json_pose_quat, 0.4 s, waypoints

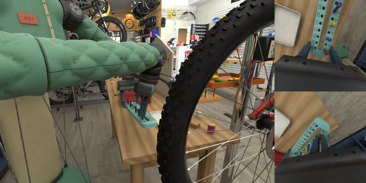R 655 13 129, -17 -4 -98, 19 -98 1, 7. L 536 144 97, 19 -18 -96, -68 -73 0, 59. Camera 864 -453 362, -42 86 -28, 90 44 -1
{"right": {"position": [0.655, 0.013, 0.129], "rotation": [0.013, 0.992, 0.093, -0.086], "gripper": 0.007}, "left": {"position": [0.536, 0.144, 0.097], "rotation": [0.050, 0.922, -0.364, 0.125], "gripper": 0.059}}

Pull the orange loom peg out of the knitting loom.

{"right": {"position": [0.655, 0.013, 0.132], "rotation": [-0.031, 0.938, -0.336, -0.080], "gripper": 0.000}, "left": {"position": [0.536, 0.144, 0.096], "rotation": [0.047, 0.922, -0.364, 0.121], "gripper": 0.049}}
